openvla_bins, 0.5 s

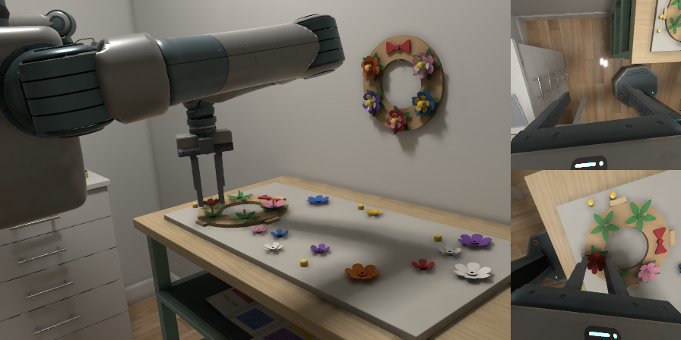R -108 72 1158, 9 97 23, 97 -14 19, 40. L -508 -149 1360, 9 97 23, 67 11 -73, 128. Base. Camera 401, -9 -97 -23

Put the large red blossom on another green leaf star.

129 134 130 128 128 128 77 128 128 128 128 128 128 255 128 128 128
